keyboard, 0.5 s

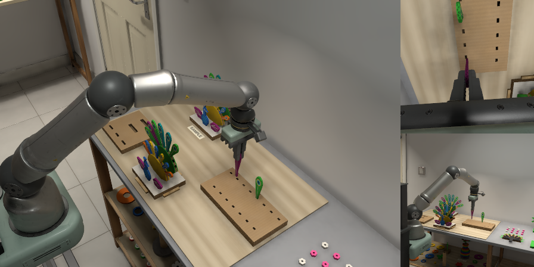R 113 831 862, -1 100 2, -82 0 -57, 5. Camera 971, 0 65 76, 100 0 0

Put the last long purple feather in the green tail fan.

> a47 r36 s23 i15 j10
